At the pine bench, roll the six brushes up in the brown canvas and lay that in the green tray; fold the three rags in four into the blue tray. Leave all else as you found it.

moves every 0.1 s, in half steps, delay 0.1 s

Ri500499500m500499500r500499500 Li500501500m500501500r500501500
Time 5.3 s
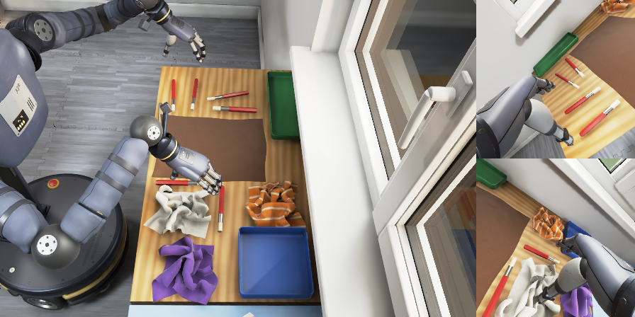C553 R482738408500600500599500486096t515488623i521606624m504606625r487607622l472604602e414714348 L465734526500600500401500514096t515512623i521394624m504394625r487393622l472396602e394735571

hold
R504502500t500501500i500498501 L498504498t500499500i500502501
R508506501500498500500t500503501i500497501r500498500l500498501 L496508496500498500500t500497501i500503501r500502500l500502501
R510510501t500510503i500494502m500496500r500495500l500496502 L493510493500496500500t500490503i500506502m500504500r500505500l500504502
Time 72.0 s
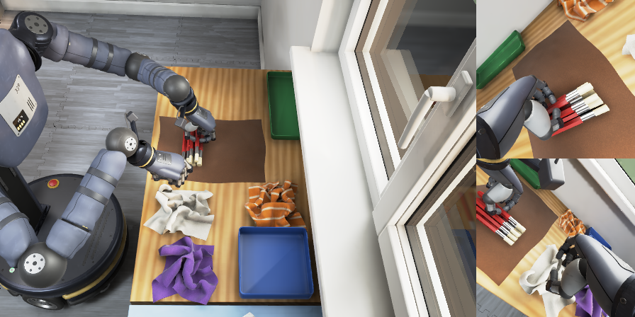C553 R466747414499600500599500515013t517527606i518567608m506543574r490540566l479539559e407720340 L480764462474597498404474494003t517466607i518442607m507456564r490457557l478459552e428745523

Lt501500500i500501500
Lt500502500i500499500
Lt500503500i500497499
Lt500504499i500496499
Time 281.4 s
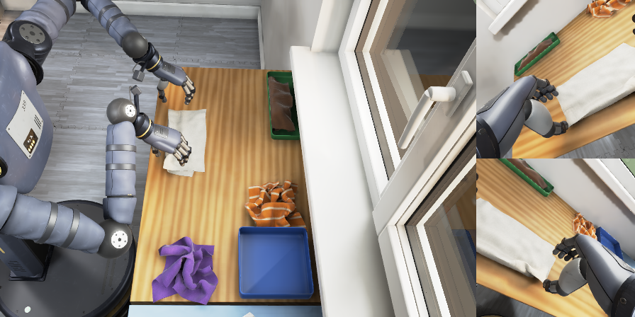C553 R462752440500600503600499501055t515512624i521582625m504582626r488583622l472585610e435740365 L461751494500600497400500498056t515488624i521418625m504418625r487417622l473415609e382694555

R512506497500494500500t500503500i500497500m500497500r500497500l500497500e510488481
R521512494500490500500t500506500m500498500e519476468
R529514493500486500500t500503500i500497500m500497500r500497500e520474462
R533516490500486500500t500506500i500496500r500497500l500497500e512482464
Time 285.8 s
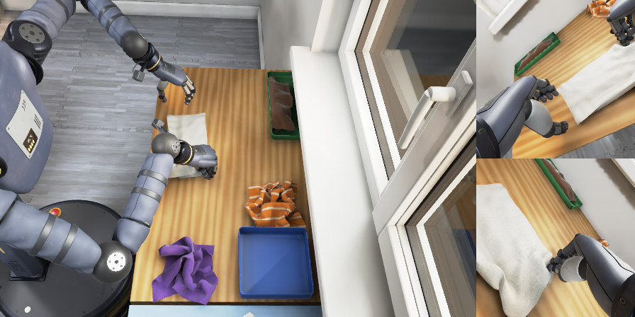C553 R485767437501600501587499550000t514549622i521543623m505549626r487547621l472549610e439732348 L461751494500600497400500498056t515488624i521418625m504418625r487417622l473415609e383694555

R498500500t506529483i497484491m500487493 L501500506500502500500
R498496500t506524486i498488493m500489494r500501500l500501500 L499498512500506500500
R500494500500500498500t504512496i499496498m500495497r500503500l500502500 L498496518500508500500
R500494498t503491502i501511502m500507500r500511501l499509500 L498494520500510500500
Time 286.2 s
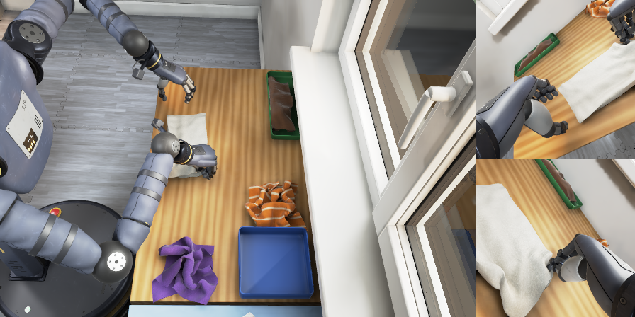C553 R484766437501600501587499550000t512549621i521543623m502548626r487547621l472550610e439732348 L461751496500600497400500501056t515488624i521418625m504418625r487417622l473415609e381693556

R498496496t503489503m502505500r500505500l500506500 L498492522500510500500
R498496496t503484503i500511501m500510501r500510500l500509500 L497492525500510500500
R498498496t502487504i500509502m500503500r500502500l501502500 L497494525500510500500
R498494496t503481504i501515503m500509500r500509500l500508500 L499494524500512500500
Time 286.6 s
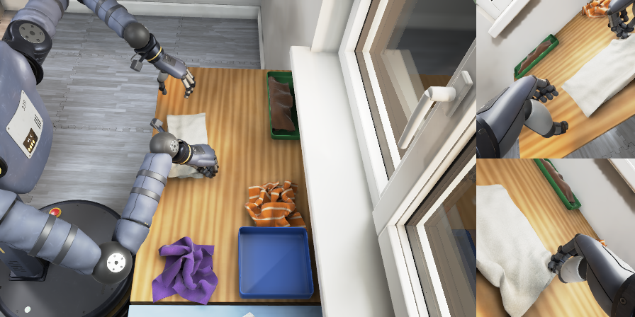C553 R484765436502600501587498550000t511548621i521547622m503557626r487557621l472558610e439732347 L460750501499600497400500509056t515488624i521418625m504418625r487417622l473415609e376689556

R498488498500498500500t504490503i500510503m501501499r500501500l500502500 L499494524500512498500
R496482500500494500500t501490501i499511501m501509500r500508500l500509500 L499494524500510498500
R492476501500490500500t500499500i499502500m500501500r500501500l500501500 L496494523500510500500
R492474503500488500500t500491500i500508500m500509500r500509500l501508500 L498492522500510500500
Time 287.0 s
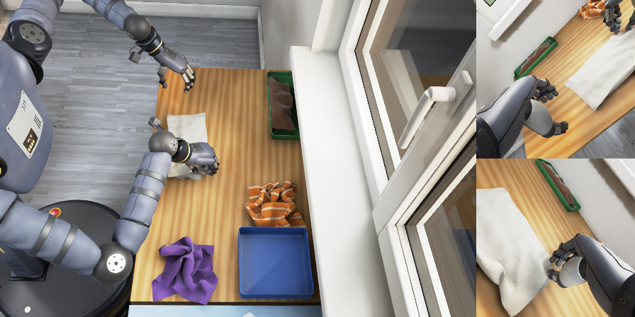C553 R483762436502600501585498553016t515532625i521563626m504563625r487563622l472565610e439731347 L460748506500600497402500517056t515488624i521418625m504418625r487417622l473415609e371685556

R490474505500486500500t500499500i500501500m500501500r500501500l500500499 L498494522500510500500
R491476511500484500500t500491500i500508500m500508500r500508500l500508500 L500496518500508500500
R490482517500480500500t500499500i500501500m500501500r500501500l500501500 L499496510e494504501
R486486522500476502500t500491500i500508500m500508500r500508500l500509500 L498498504500502500500
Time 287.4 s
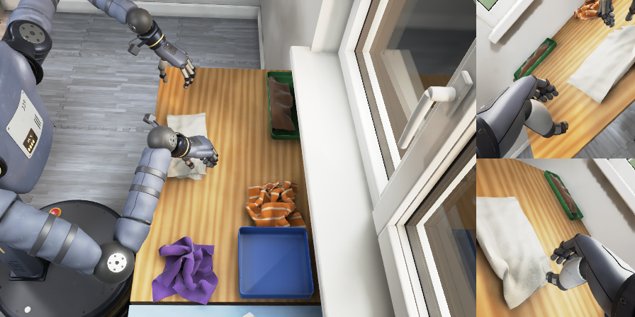C553 R481757438502600501578498562028t515526625i521568625m504568625r487569622l472570609e441729346 L460747510500600497403500524056t515488624i521418625m504418625r487417622l473415609e368683556

R487486524500474500500t500499500i500501500m500501500r500501500l500501500
R487484524500474500500t500492500i500508500m500508500r500508500l500509500 L500500500
R487486524500474500500t501500500i500500499m500500499r500500499l500501500
R490488519500478500500t500493500i500507500m500507500r500507500l500507500
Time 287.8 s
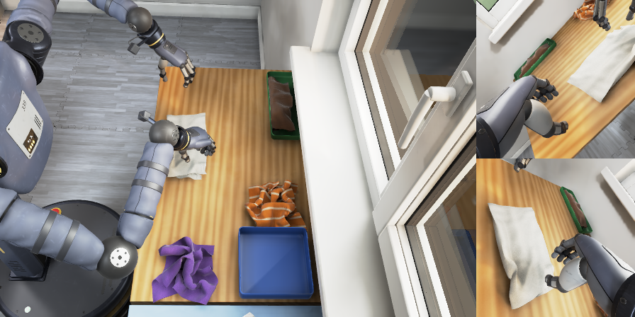C553 R478754443502600501564498576039t515520625i521574626m504574626r487575622l472577610e443726348 L460747511500600497403500524056t515488624i521418625m504418625r487417622l473415609e367684556

R492490515500484500500t500495500
R495494509500492500500
hold
hold
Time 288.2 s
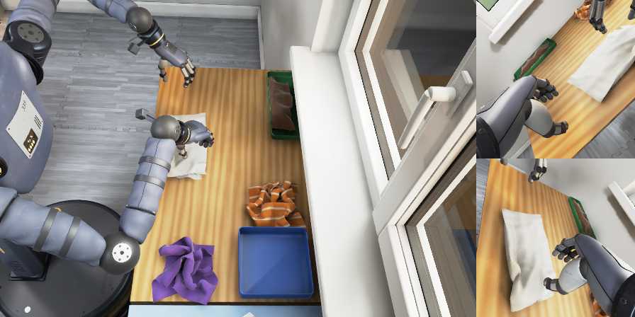C553 R477752446502600501556498583049t515515625i521579626m504579625r487579622l472581610e444725350 L460747511500600497403500524056t515488624i521418625m504418625r487417622l473415609e367684556

R498502502500494500500
R497504508500488500500
R494506517500482500500
R490508521502476502500t500499500
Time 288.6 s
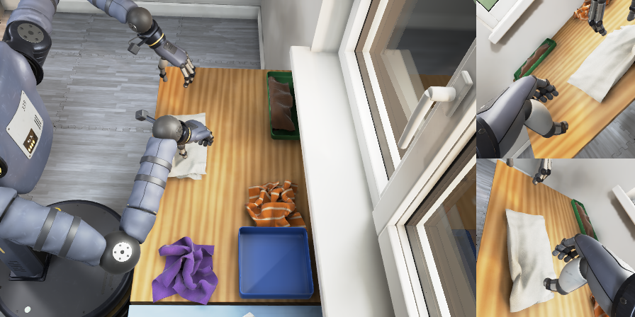C553 R476753447501600501551498586049t515515625i521579626m504579625r487580622l472582610e444725350 L460747511500600497403500524056t515488624i521418625m504418625r487417622l473415609e367684556

R490508523502472502500
R490508523500470500500
R491510525500470500500
R491510525500470500500i500501500m500501500r500501500l500501500
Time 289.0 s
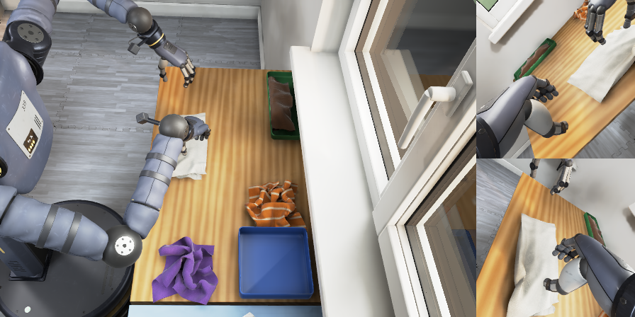C553 R474755452501600501531498595050t514514625i521579626m504579625r487580622l472582610e445724354 L460747511500600497403500524056t515488624i521418625m504418625r487417622l473415609e367684556

R490508523500472500500e506490521
R490508523502472500500
R490510523502470500500
R490510523500472500500
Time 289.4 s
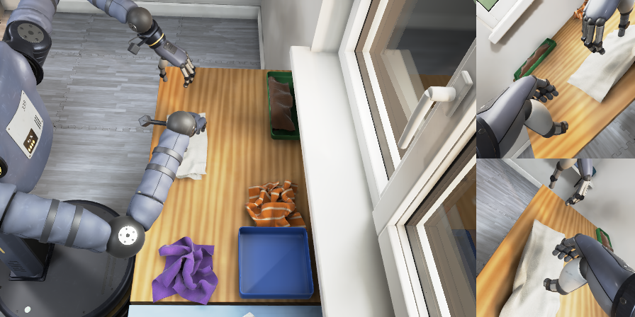C553 R472757458500600502509498600051t514514625i521580626m504580625r487580622l472582610e446723359 L460747511500600497403500524056t515488624i521418625m504418625r487417622l473415609e367684556

R492510521500476500500
R494512515500482500500
R497516506500490500500
R498518502
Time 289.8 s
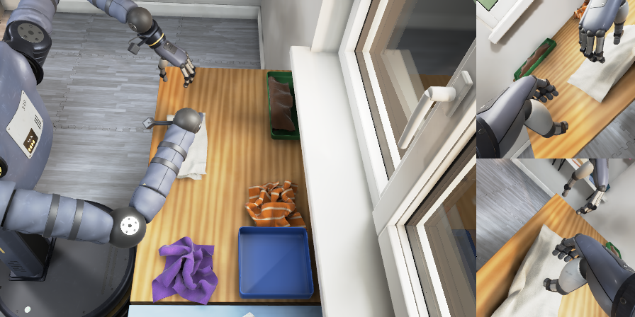C553 R470759462500600502493498600051t514514625i521580626m504580625r487580622l472583610e446723365 L460747511500600497403500524056t515488624i521418625m504418625r487417622l473415609e367684556

R498518500
R500518500
R500518498
R500518500
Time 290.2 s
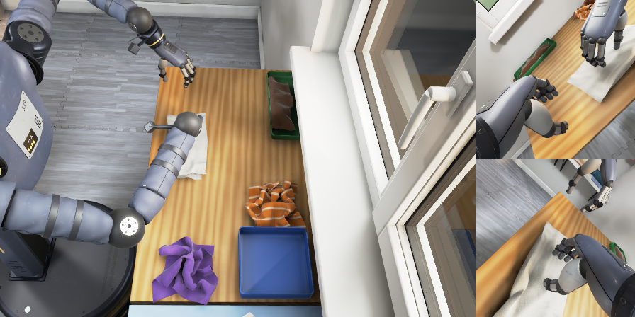C553 R470764462500600502492498600051t514514625i521580626m504580625r487580622l472583610e445725365 L460747511500600497403500524056t515488624i521418625m504418625r487417622l473415609e367684556

R500514500
R500508500
R500504498
hold
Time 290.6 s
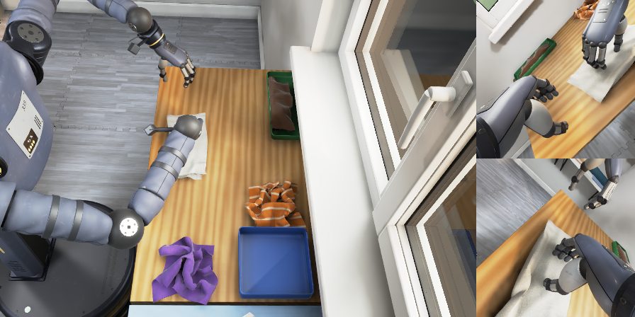C553 R470766462500600502492498600051t515514625i521580626m504580625r487580622l472583610e444726365 L460747511500600497403500524056t515488624i521418625m504418625r487417622l473415609e367684556

Rt501499500
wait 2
R500504500
R500506500t501498500
hold
Rt500504500i500496500m500495500r500496500l501498500
Rt500505500i500495500r500495500l501497500
Ri500495500m500495500r500495500
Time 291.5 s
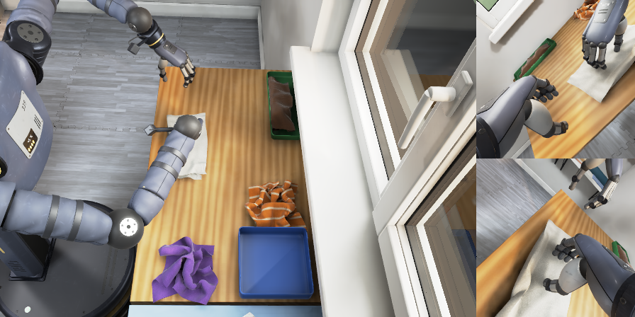C553 R470766462500600502492498600049t515514624i521578626m504578626r487579622l472581610e444726365 L460747511500600497403500524056t515488624i521418625m504418625r487417622l473415609e367684556

R498506500t500505500i500495500m500495500r500495500l500497500
Ri500494500m500495500r500494500
R500506500t501505500i500494500m500495500r500494500l500497500
Rt501505500i500494500m500494500r500494500l500497500
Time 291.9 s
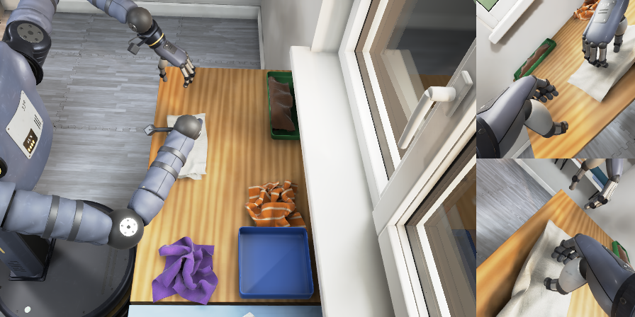C553 R470766462500600502492498600041t514516625i521571626m504572626r487572622l473578610e444726365 L459747511500600497403500524056t515488624i521418625m504418625r487417622l473415609e367684556

Rt501506500i500494500m500494500r500494500
Rt501506500i500494500m500494500r500494500l500497500
Rt500506500i500494500m500494500r500494500l500497500
Rt500507500i500494500m500494500r500494500
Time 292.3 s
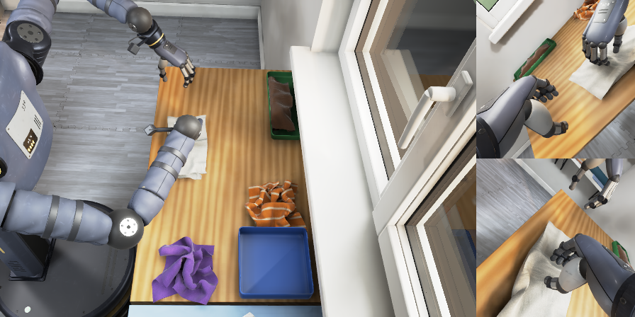C553 R470766462500600502492498600031t515519625i521564626m504564626r487564622l473574610e444726365 L459747510500600497403500524056t515488624i521418625m504418625r487417622l473415609e367684556

Rt500507500i500494500m500494500r500494500l500497500
Rt500508500i500493500m500494500r500494500l500496500
R500506500t501508499i500493499m500494499r500494500
Rt501508499i500493499m500494499r500494500l500495500
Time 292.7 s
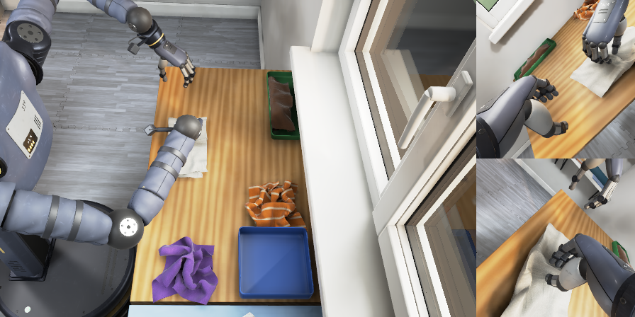C553 R470766462500600502492498600018t514524625i521557626m504557626r487557622l472570610e444726365 L459747510500600497403500524056t515488624i521418625m504418625r487417622l473415609e367684556

Rt501508499i500494499m500494499r500494499l500495500
Ri500495500m500495500r500494499l500494499
Rt500506500i500495499m500495500r500495500l500494499
Rt500502500m500495500l500494500
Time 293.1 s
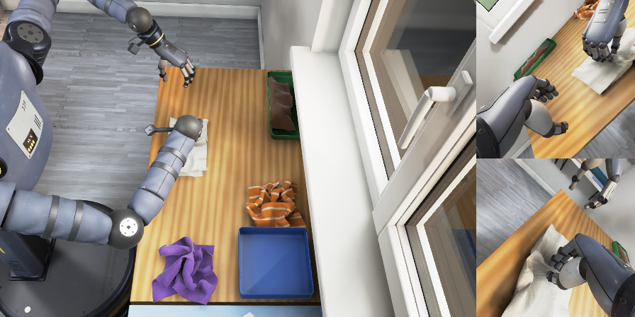C553 R470766462500600502492498600007t515529625i521551626m504551625r487550621l472564609e444726365 L459747511500600497403500524056t515488624i521418625m504418625r487417622l473415609e367684556

Rt502517495i499492497m501496498l501488500
Rt503532487i498485493m501492495l501488500
Rt505541480i497480490m501490494
hold
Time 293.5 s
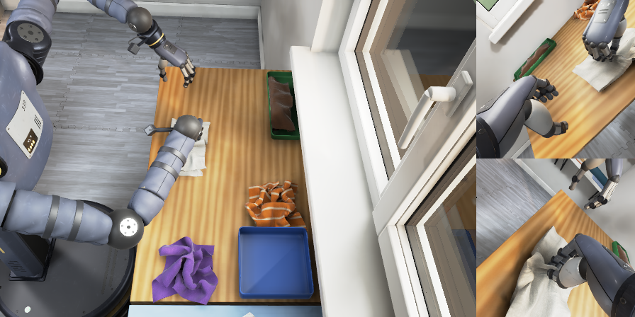C553 R470766462500600502492498600000t515534624i521548625m504549625r487547622l472551609e444726365 L460747511500600497403500524056t515488624i521418625m504418625r487417622l473415609e367684556

hold
Rt505537481i496478488m503490495
hold
Rt505537481m503490495
R500500500t505537481
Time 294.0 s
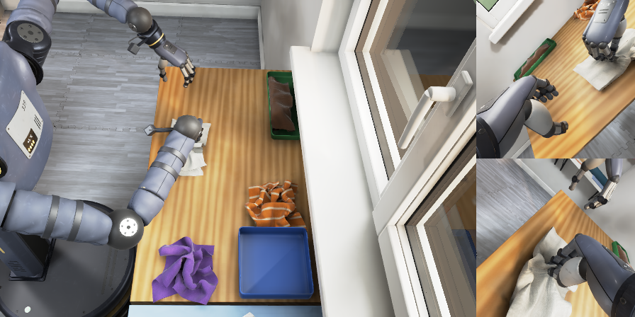C553 R470766462500600502492498600000t516537623i522549625m503546624r487547622l473549609e444726365 L459747511500600497403500524056t515488624i521418625m504418625r487417622l473415609e367684556

R500498500i496477488
R500498500
R500488498
R500476498
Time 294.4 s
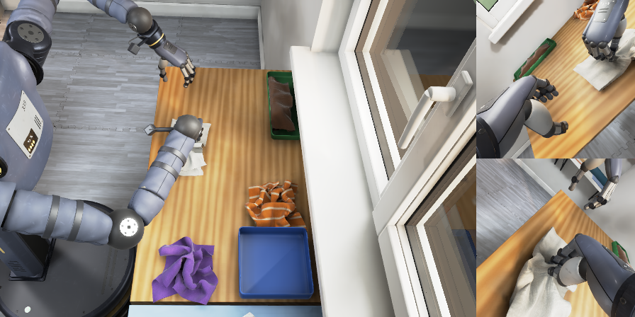C553 R470766462500600502492498600000t516538624i522550626m503546625r487547622l473549609e444726365 L460747511500600497403500524056t515488624i521418625m504418625r487417622l473415609e367684556

R500466498
R500462498
R500462498
R500462498502502500500
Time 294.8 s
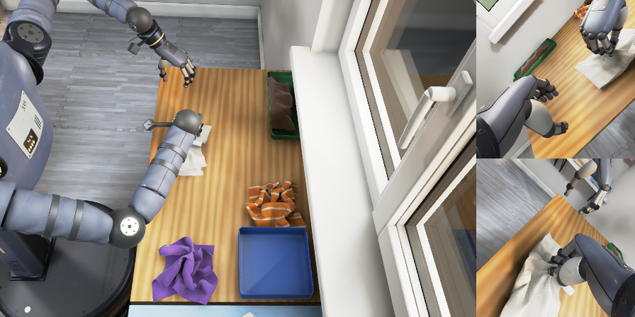C553 R470759462500600502492498600000t516538624i522550626m503546625r487547622l473549609e445723365 L460747511500600497403500524056t515488624i521418625m504418625r487417622l473415609e367684556

R502462498
R502462498
R502460496500502502500
R503460494502506502500
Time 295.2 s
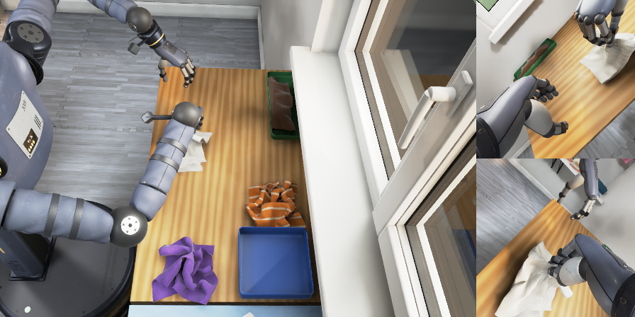C553 R470751461500600503493497600000t516538624i522550626m503546625r487547622l473549609e447720364 L460747511500600497403500524056t515488624i521418625m504418625r487417622l473415609e367684556

R507458491502510500500
R507458487504514500500
R508458485504516500500
R510458485504516500500
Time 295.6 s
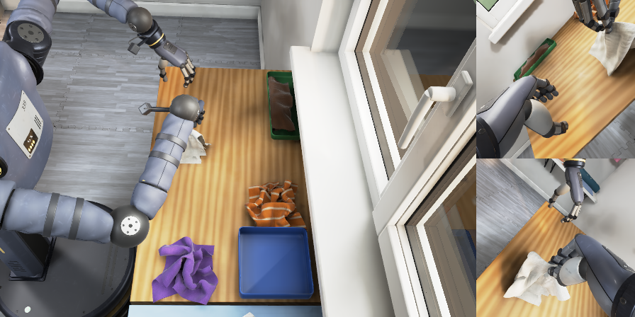C553 R471742459500600505500495600000t516538624i522550626m503546625r487547622l473549609e448717362 L460747511500600497403500524056t515488624i521418625m504418625r487417622l473415609e367684556

R509458487504516500500
R507462487502514500500
R505470489502510500500
R503482494502506500500e505484489
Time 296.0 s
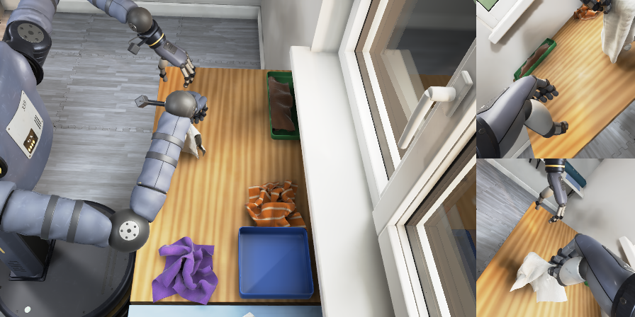C553 R474733457501600507512492599000t516538624i522550626m503546625r487547622l473549609e449714358 L460747511500600497403500524056t515488624i521418625m504418625r487417622l473415609e367684556

R504492496500504500500e503490494
R502496498
hold
hold
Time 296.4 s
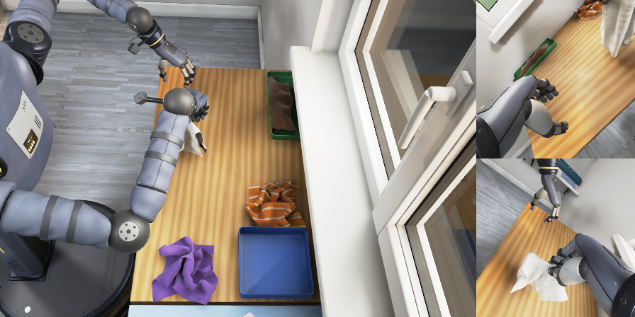C553 R474730456501600508516492598000t516538624i522550626m503546625r487547622l473549609e450712357 L460747511500600497403500524056t515488624i521418625m504418625r487417622l473415609e367684556

hold
hold
hold
hold
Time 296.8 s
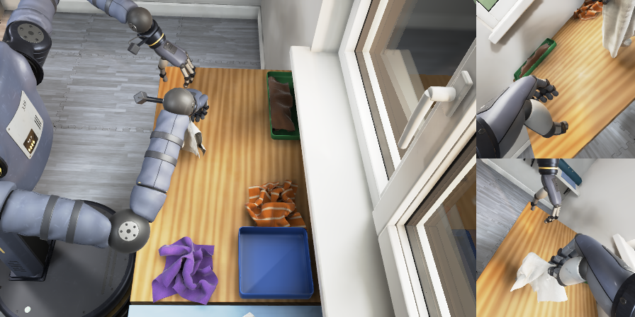C553 R474730456501600508516492598000t516538624i522550626m503546625r487547622l473549609e450712357 L460747511500600497403500524056t515488624i521418625m504418625r487417622l473415609e367684556

hold
hold
hold
hold
